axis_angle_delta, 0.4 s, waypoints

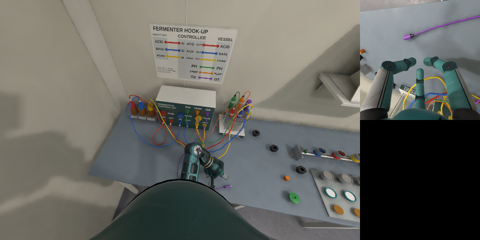R 324 -203 77, 3 -40 -92, 67 69 -27, 20, tips 0 -19 152, 16 9 152, -16 9 152. Base. Camera 105 -1 815, 61 -1 -79, -1 -100 0

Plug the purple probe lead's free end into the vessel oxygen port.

position: -1.2 0.3 -1.2; rotation: -0.40 0.84 0.36 17.5; gripper: 2.0; thumb: 0.0 0.0 0.0; index: 0.0 0.0 0.0; middle: -0.1 0.0 0.0
base: 0.0 0.0 0.0
